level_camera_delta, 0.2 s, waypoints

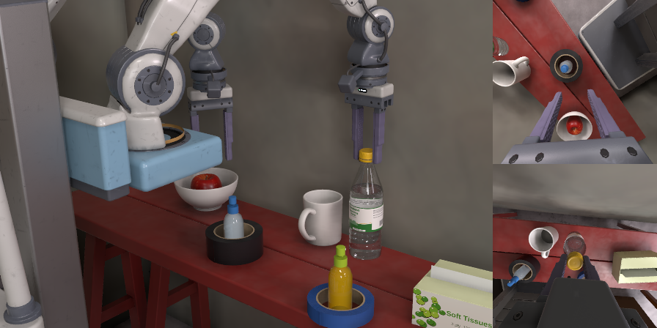R 212 427 1249, 0 100 0, 73 0 -68, 31. L -81 439 1312, 0 100 0, -97 0 -25, 50. Camera 1134, -1 33 94, 100 4 0

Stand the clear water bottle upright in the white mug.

R499476501500500500492 L500500500
